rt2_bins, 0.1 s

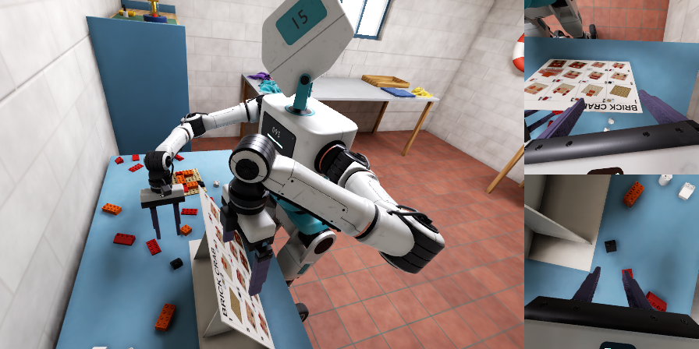R 520 0 839, 2 26 -97, 99 -11 -1, 52. L 420 339 1070, 0 0 -100, 0 100 0, 128. Base. Camera 583 623 1533, -44 -68 -58, -88 47 12

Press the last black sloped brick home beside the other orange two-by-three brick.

0 127 145 126 133 128 150 151 128 128 128 128 128 128 0 128 128 128
